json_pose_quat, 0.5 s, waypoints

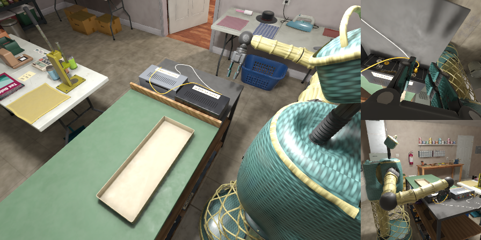R 518 -551 140, -5 48 -88, -100 -9 0, 35. Base. Camera 192 474 919, 37 -51 -78, -80 -59 0
{"arm": {"position": [0.518, -0.551, 0.140], "rotation": [0.166, -0.714, 0.654, 0.185], "gripper": 0.035}, "base": [0.000, 0.000, 0.000]}

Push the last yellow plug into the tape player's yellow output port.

{"arm": {"position": [0.519, -0.549, 0.141], "rotation": [0.167, -0.714, 0.654, 0.185]}}
